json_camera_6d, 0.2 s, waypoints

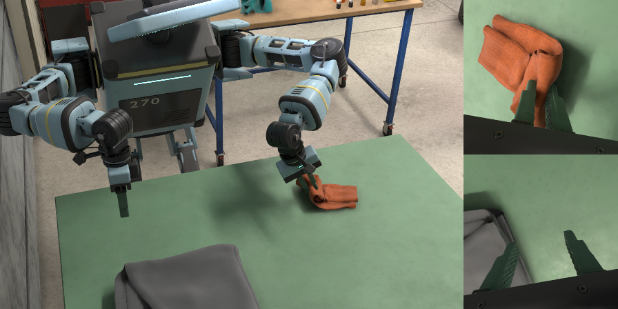R -262 119 1415, 2 86 51, -24 -49 84, 61. L 223 92 1661, 42 68 60, -88 46 10, 13. Base. Camera 1091, 0 -81 -59
{"right": {"position": [-0.262, 0.119, 1.415], "rotation": [-0.971, 0.141, -0.194, -0.238, -0.493, 0.837], "gripper": 0.061}, "left": {"position": [0.223, 0.092, 1.661], "rotation": [0.209, 0.570, -0.795, -0.882, 0.461, 0.098], "gripper": 0.013}, "base": [0.000, 0.000, 0.000]}

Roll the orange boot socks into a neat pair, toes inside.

{"right": {"position": [-0.262, 0.119, 1.415], "rotation": [-0.971, 0.141, -0.194, -0.238, -0.493, 0.837], "gripper": 0.061}, "left": {"position": [0.228, 0.088, 1.658], "rotation": [0.203, 0.572, -0.795, -0.931, 0.365, 0.025], "gripper": 0.009}, "base": [0.000, 0.000, 0.000]}
